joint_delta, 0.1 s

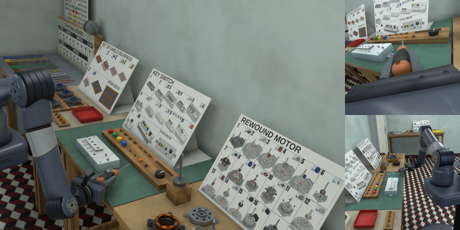R joints 91 75 78 72 92 25, 262 -409 49, 96 27 -11, 27 -96 1, 33. Torso joints 512. Base. Camera -453 -1259 747, 71 59 -38, 66 -75 8

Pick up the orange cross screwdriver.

R497387533410462551467 B500500500
